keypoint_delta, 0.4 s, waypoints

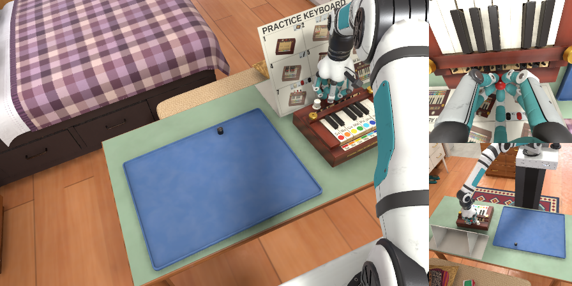R 271 745 770, 0 100 0, -83 0 56, 19, tips 0 -18 146, 17 -6 146, 10 14 145, -10 14 146, -17 -6 146. Base. Camera 826, -10 77 63, 99 13 0

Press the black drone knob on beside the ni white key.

R452462492505501497495501505t500497500i504499501m502502501r497503500l497499500 B500500500
